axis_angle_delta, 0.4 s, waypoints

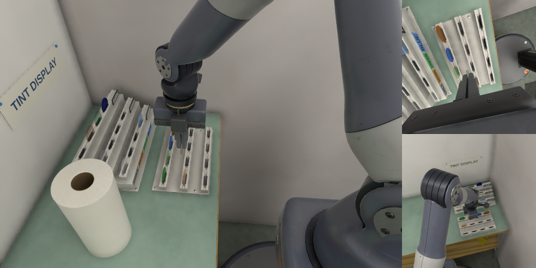R 375 -258 88, 0 1 -100, -100 1 0, 2. Base. Camera 317 182 563, 2 -71 -71, -100 -6 3

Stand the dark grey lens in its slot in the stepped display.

position: 7.2 1.5 4.7; gripper: 0.0
base: 0.0 0.0 0.0
